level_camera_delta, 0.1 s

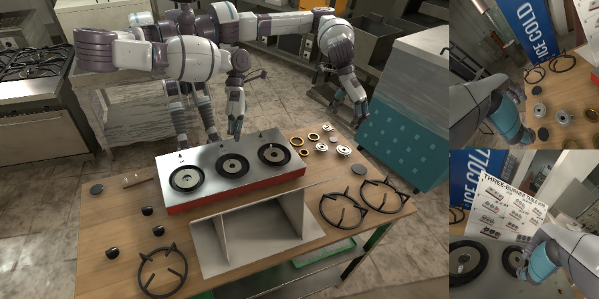R 33 634 729, 1 99 -11, -19 -11 -98, 10, tips 22 37 153, 23 79 155, 9 54 93. L 476 658 854, 0 100 0, -56 0 83, 73, tips 22 -11 153, 34 -104 154, 9 -105 154. Base. Camera 817, -2 70 71, 100 2 0

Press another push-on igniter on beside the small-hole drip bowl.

R441500492501500501501t500501500i499501500m500500500 L500500500500500500501t500500500i500500500m500500500 B500500500
